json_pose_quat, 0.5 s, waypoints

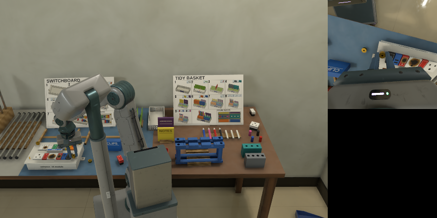R 348 277 78, 0 0 -100, -1 100 0, 17. Base. Camera -884 161 1064, 81 -24 -54, -30 -95 -2
{"arm": {"position": [0.348, 0.277, 0.078], "rotation": [0.002, -0.003, 1.000, -0.001], "gripper": 0.017}, "base": [0.000, 0.000, 0.000]}

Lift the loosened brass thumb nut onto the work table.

{"arm": {"position": [0.348, 0.277, 0.080], "rotation": [0.001, -0.289, 0.957, -0.001], "gripper": 0.000}}
